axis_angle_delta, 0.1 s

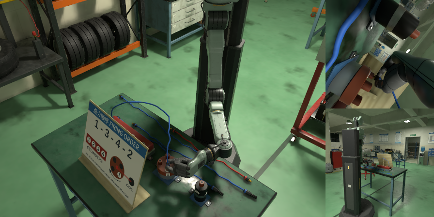R 738 48 910, 20 -98 -9, 98 20 0, 2, tips 17 41 148, 21 71 150, 8 54 76, -13 51 67. Base. Camera 1470 389 1920, -68 -35 -64, -45 90 -1

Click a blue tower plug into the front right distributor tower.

position: 0.0 -0.1 -0.5; rotation: 0.30 0.95 -0.08 0.4; gripper: 0.0; thumb: 0.8 2.9 -1.2; index: 0.6 -2.9 -1.3; middle: 0.0 -0.1 0.1; ring: 0.0 0.0 0.0
base: 0.0 0.0 0.0
